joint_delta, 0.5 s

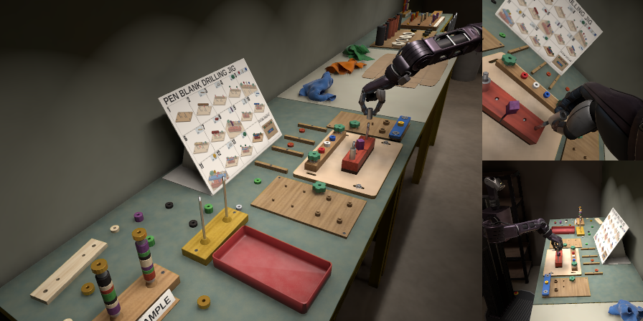R joints 108 44 -106 113 68 -60 61, 520 -90 132, 0 0 -100, 96 29 0, 9, tips 13 28 104, 20 51 105, 5 49 105, -8 34 50, -18 33 46. Torso joints 629. Base. Camera -35 866 588, 67 -54 -51, -65 -76 -5

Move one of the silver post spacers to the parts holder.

R442491487405458526511491t500510497i499493498m500496498r500501498l500501497 B500500500
